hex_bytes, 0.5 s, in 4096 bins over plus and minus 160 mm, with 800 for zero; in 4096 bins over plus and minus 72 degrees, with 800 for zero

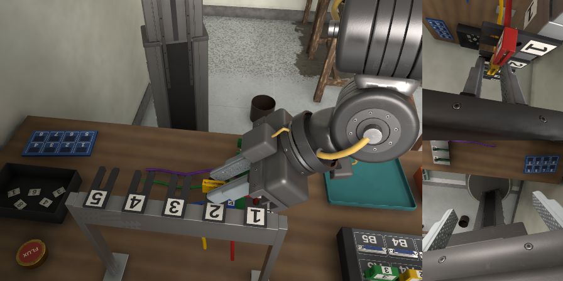R -145 154 564, 0 100 0, -98 0 -21, 110. L 11 364 247, -70 71 9, -13 0 -99, 24. Camera 660, 0 74 67, 100 0 0

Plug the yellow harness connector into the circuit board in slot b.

8008008008008008000008057F77F2800800800FFF
